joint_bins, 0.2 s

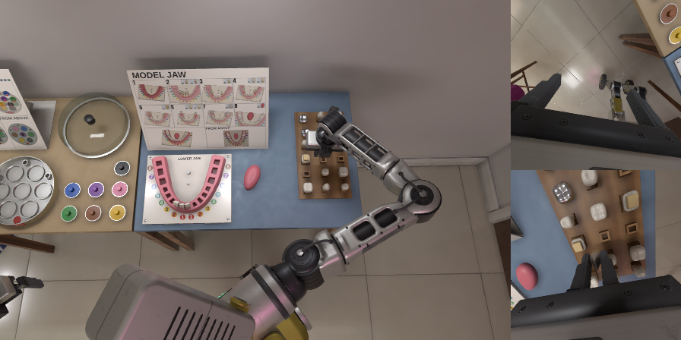R joints 62 105 -73 109 -87 78 -136, 283 -515 99, 0 0 -100, -65 -76 0, 16. L joints -24 125 26 97 121 -84 21, 413 375 259, 0 0 -100, 0 -100 0, 110. Torso joints 419. Base. Camera 60 -99 1207, 26 -19 -95, -61 -79 -1

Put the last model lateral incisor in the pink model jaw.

128 114 142 152 122 140 192 1 128 128 128 128 128 128 128 255 128 128 128 128
